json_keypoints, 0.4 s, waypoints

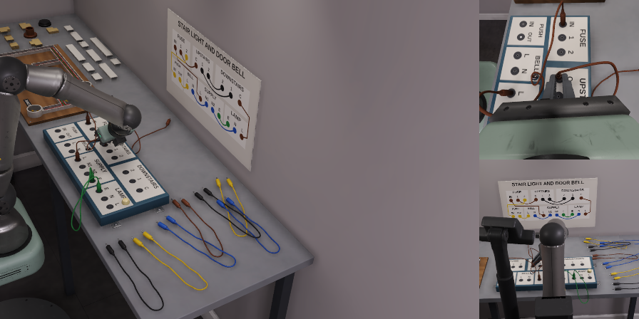R 422 104 60, -8 65 -76, 99 12 0, 12. Base. Camera -154 -1389 1168, 49 64 -59, 83 -55 9
{"arm": {"points": [431.4, 26.3, 150.8, 406.2, 102.5, 60.1, 437.6, 106.4, 60.2]}, "base": [0.0, 0.0, 0.000]}

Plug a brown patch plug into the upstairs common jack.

{"arm": {"points": [431.2, 27.8, 142.9, 411.4, 103.7, 51.5, 431.2, 106.2, 51.5]}, "base": [0.0, -0.2, 0.000]}
